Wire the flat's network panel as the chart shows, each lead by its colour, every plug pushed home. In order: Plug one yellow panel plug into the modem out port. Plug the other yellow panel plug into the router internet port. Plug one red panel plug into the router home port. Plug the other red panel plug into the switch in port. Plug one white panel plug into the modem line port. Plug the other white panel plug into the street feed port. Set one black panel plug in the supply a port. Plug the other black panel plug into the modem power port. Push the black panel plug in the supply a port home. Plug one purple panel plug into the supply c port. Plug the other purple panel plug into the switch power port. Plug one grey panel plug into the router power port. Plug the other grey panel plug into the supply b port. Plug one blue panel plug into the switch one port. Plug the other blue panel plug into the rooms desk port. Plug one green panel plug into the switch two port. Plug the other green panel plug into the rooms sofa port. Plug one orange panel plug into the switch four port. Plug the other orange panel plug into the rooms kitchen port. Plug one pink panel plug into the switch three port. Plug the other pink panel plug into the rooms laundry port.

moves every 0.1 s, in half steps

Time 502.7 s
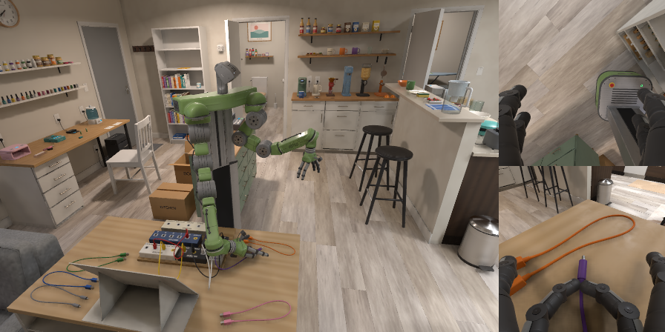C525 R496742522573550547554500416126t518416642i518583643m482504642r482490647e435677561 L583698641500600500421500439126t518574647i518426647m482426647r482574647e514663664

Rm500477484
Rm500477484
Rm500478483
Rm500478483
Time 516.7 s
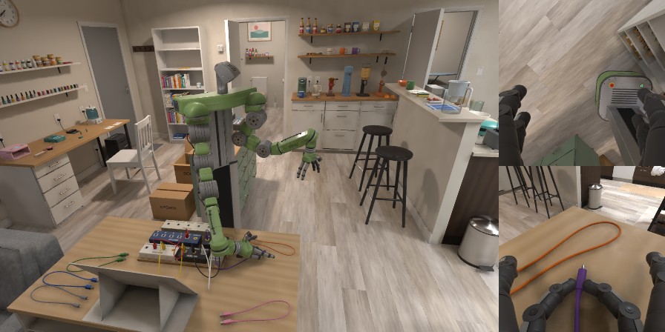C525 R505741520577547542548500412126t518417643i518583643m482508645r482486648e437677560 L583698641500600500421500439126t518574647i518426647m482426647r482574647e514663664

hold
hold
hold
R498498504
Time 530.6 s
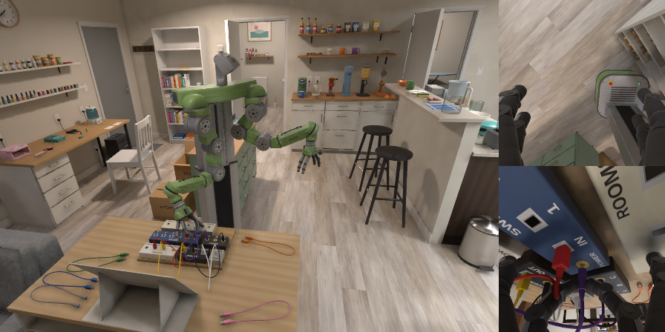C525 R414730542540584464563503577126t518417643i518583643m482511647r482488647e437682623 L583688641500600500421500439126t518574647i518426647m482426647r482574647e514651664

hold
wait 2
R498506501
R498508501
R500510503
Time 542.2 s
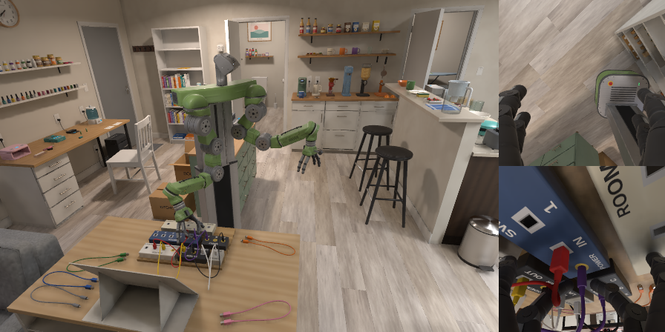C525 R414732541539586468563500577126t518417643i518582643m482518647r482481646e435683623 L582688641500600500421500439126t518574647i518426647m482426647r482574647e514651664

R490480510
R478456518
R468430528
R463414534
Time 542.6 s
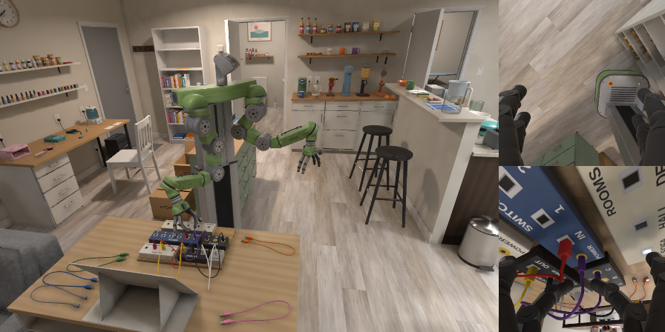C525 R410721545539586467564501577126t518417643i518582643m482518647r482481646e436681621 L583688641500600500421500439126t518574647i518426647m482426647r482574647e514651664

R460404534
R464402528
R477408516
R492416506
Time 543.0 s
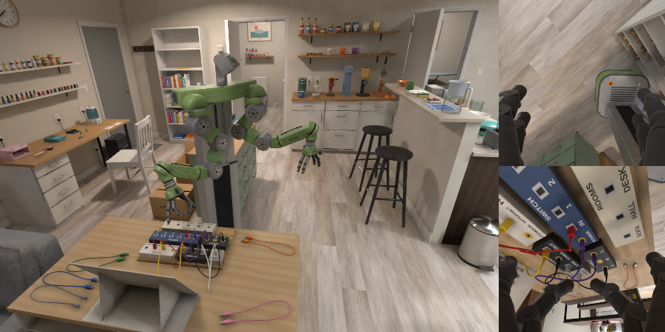C525 R404702549539586467564501577126t518417643i518582643m482518647r482482646e435675617 L582688641500600500421500439126t518574647i518426647m482426647r482574647e514651664

R498432501
R500448500
R500472500e501464502
Re502478503 Le502508499
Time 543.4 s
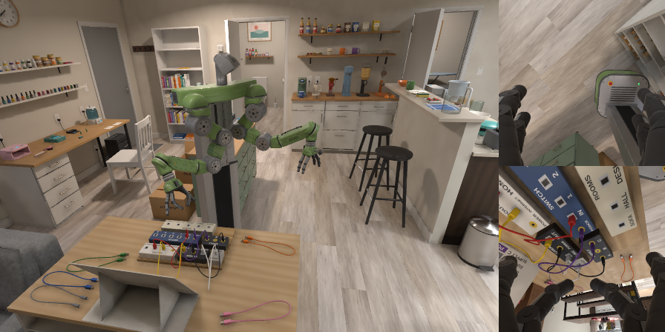C525 R404693549539586468563500577126t518417643i518582643m482518647r482482646e434666616 L583688641500600500421500439126t518574647i518426647m482426647r482574647e514651664

R498498501
hold
hold
L498498501
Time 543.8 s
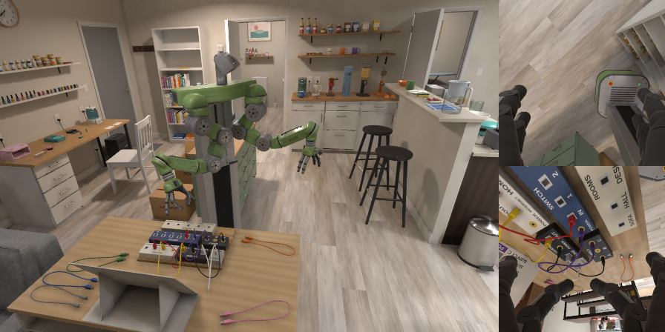C525 R404693549539586468563500577126t518417643i518582643m482518647r482482646e435664617 L583688641500600500421500439126t518574647i518426647m482426647r482574647e514652664

R498490501e500492500 L498488501e500490500
R498474501e500474500 L498474501e500474500
R498458501e500460500 L498458501e500458500
R498454501e500454500 L498454501e500454500
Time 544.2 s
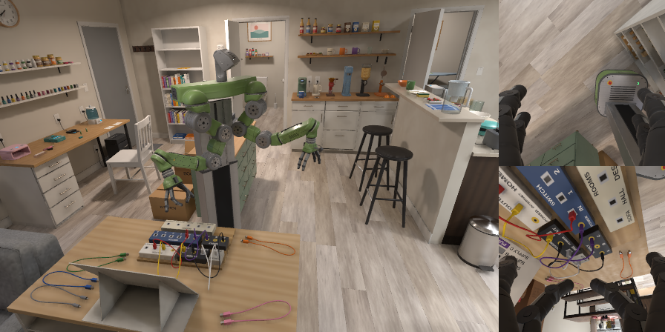C525 R404687549539586468563500577126t518417643i518582643m482518647r482482646e435660617 L583681641500600500421500439126t518574647i518426647m482426647r482574647e514647664

R498460501e500460500 L498458501e500460500
R498474501e500472500 L498472501e500474500
Le500488500
R500498500
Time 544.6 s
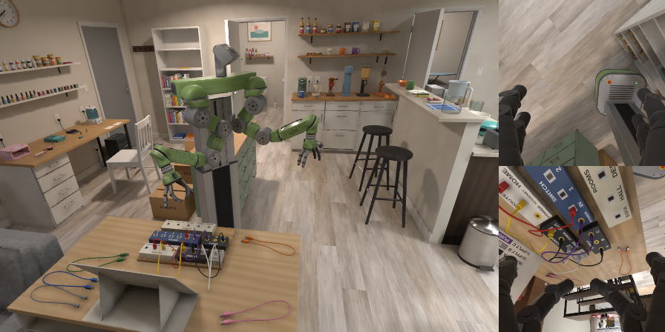C525 R404682549539586468563500577126t518417643i518582643m482518647r482482646e435654617 L582677641500600500421500439126t518574647i518426647m482426647r482574647e514641664

hold
hold
hold
B499499500
B496495500
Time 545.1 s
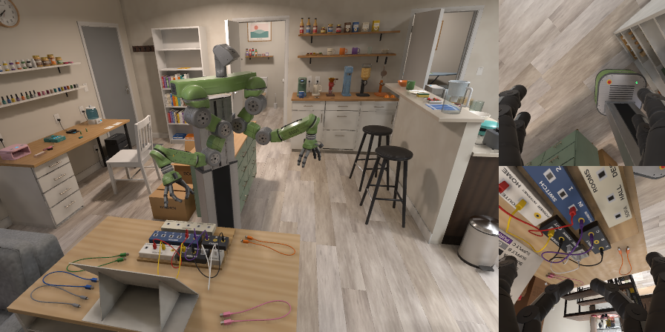C525 R404682549539586468563500577126t518417643i518582643m482518647r482482646e435654617 L582677641500600500421500439126t518574647i518426647m482426647r482574647e514641664

B490490500
B484484500
B478478499
L490494503 B472472499
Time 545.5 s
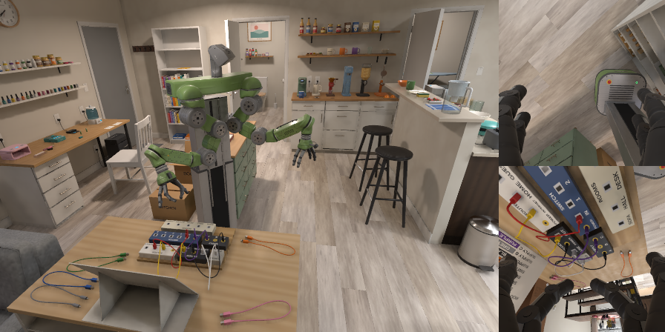C525 R394682551539586468564501577126t518417643i518582643m482518647r482482646e426654617 L573677642499600500421500439126t518574647i518426647m482426647r482574647e506641665

B467467499
B463462500
B460458500
B456455499
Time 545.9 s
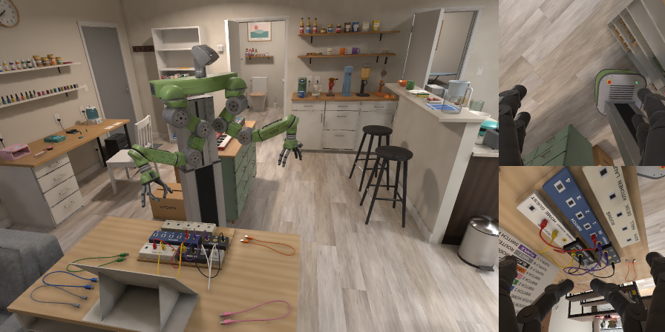C525 R372682553539586468564500577126t518417643i518582643m482518647r482482646e405654620 L550677645500600500421500439126t518574647i518426647m482426647r482574647e485641668

B453452499
B450450499
B448448500
B447447499
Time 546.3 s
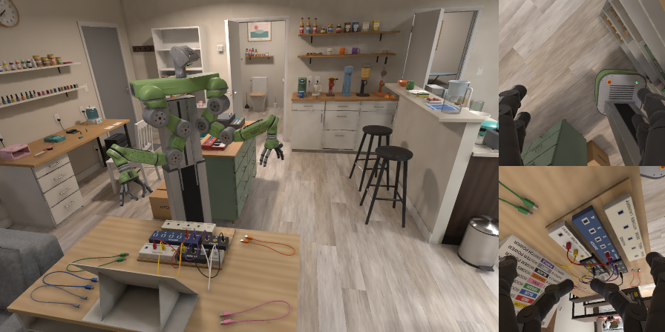C525 R342682557539586468564500577126t518417643i518582643m482518647r482482646e377654624 L521677648500600500421500439126t518574647i518426647m482426647r482574647e457641671

B447446499
B447446499
B448447499
B450449499
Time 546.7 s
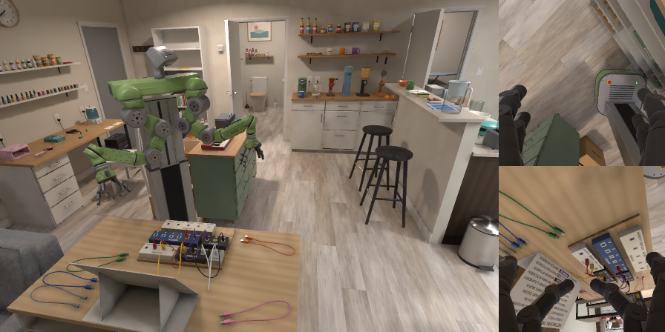C525 R311682561539586467564500577126t518417643i518582643m482518647r482482646e346654627 L490677651500600500421500439126t518574647i518426647m482426647r482574647e426641674

B452451499
B454454500
B458457499
B462461499
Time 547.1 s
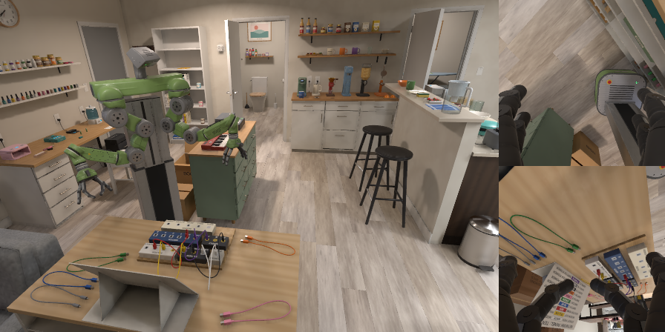C525 R284682564539586467564500577126t518417643i518582643m482518647r482482646e319654631 L464677655500600500420500439126t518574647i518426647m482426647r482574647e399642678

B467466499
B471471500
B476476500
B482482500
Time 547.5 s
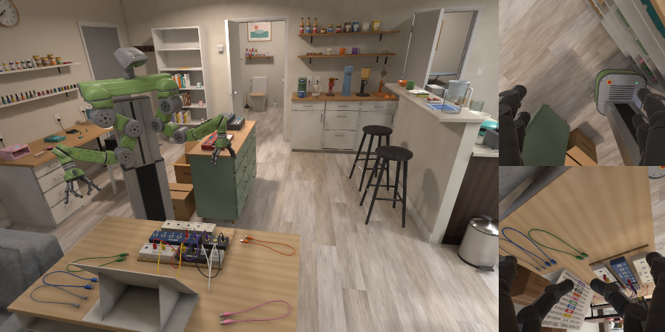C525 R268682566539586467564500577126t518417643i518582643m482518647r482482646e301654633 L447677656500600500420500440126t518574647i518426647m482426647r482574647e382642680

B488488500
B494494500
hold
hold
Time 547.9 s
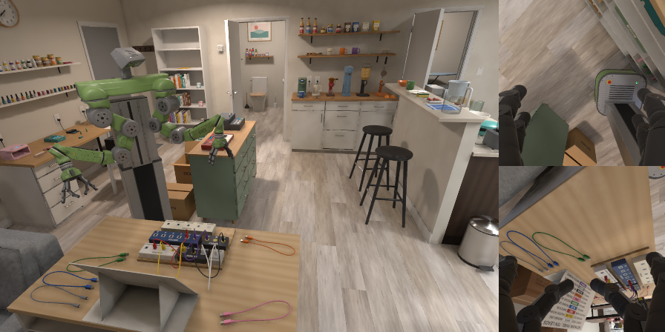C525 R265682567539586467564500577126t518417643i518582643m482518647r482482646e297654634 L444677657500600500420500440126t518574647i518426647m482426647r482574647e377642680

hold
hold
hold
hold
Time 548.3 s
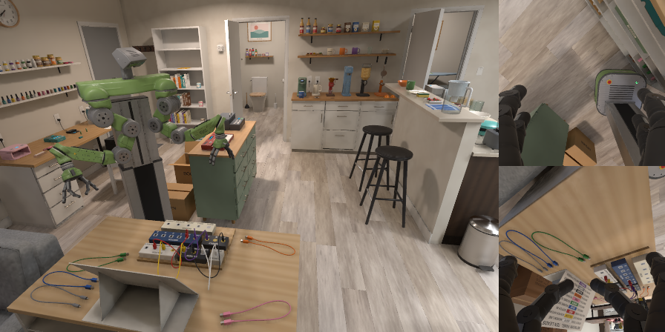C525 R266682567539586467564500577126t518417643i518582643m482518647r482482646e297654634 L445677657500600500420500440126t518574647i518426647m482426647r482574647e377641680

hold
hold
hold
R500498500
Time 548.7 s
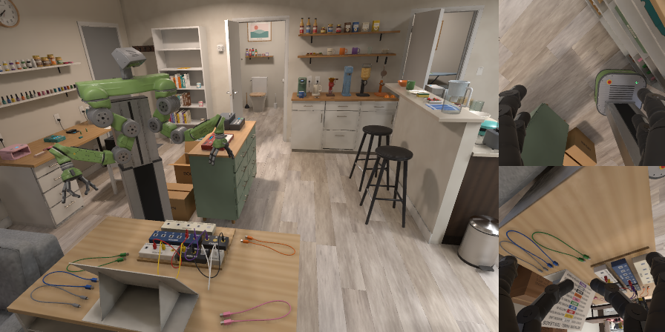C525 R266682567539586467564500577126t518417643i518582643m482518647r482482646e297654634 L445677657500600500420500440126t518574647i518426647m482426647r482574647e377641680

R500484500500506500500
R502472499499512498500
R504464495495528496500
R509466489494542492500
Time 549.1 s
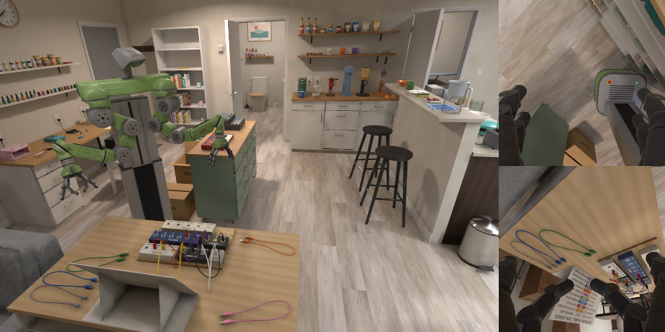C525 R266677566535585460574501567126t518417643i518582643m482518647r482482646e298653635 L445677657500600500420500440126t518574647i518426647m482426647r482574647e377641680

R516474471492556486500
R522486452491562477500
R525500428492564469500
R529510410494560460500
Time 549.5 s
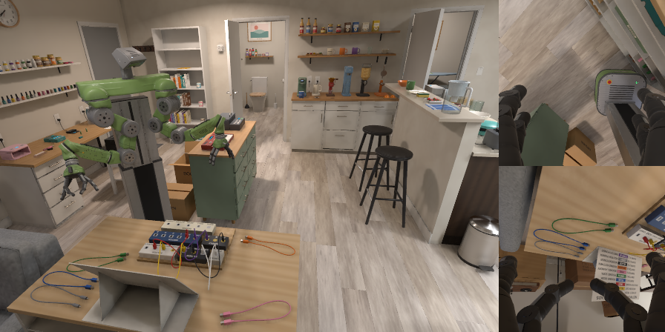C525 R271674554528577443595488530126t518417643i518582643m482518647r482482646e301658640 L445677657500600500420500440126t518574647i518426647m482426647r482574647e377641680

R533512395497556455500
R536510386503550449500
R538502382509544447500
R539494379515538445500
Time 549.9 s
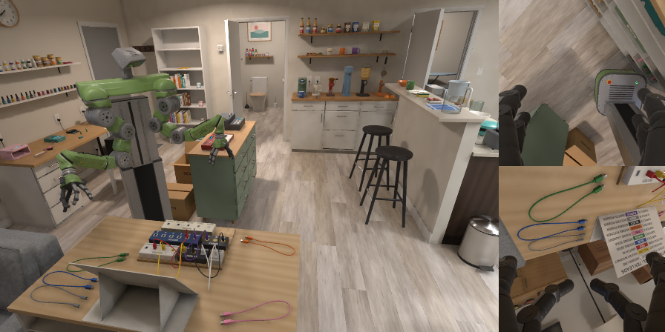C525 R279676530533570436589454496126t518417643i518582643m482518647r482482646e292662635 L445677657500600500420500440126t518574647i518426647m482426647r482574647e377641680

R539484379521534443500
R540476380525530443500
R538468384531528441500
R536462388537526442500
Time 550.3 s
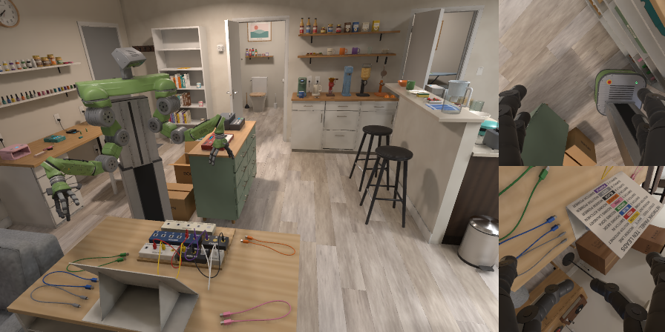C525 R288671506547566441560427467126t518417643i518582643m482518647r482482646e282659614 L445677657500600500420500440126t518574647i518426647m482426647r482574647e377641680

R533454395541524444500
R531450402543524447500
R525448408547524449500
R523450415548522451500
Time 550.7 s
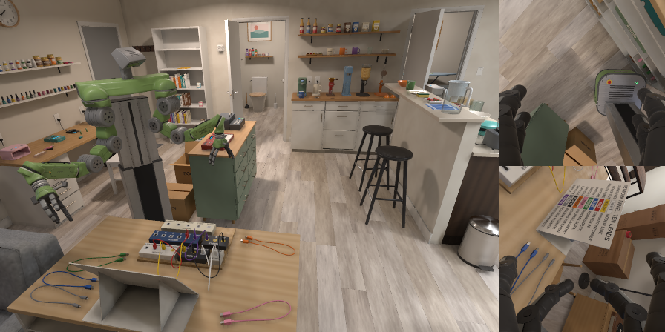C525 R294661486562563453524428435126t518417643i518582643m482518647r482482646e276647589 L445677657500600500420500440126t518574647i518426647m482426647r482574647e377641680

R520450422549522452500
R518452428553524454500e479428405
R516454437556524458500
R514458443555522460500
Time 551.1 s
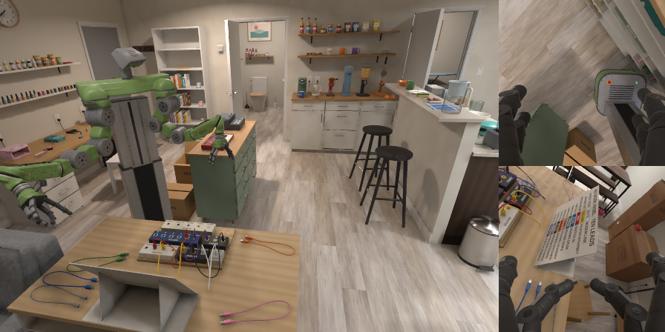C525 R298653471574557465493455411126t518417643i518582643m482518647r482482646e272632569 L445677657500600500420500440126t518574647i518426647m482426647r482574647e377642680

R511464453552522463500
R508472463548520468500e485438442
R504480475541516475500e489460454 Le502498499
R503486483532512482500
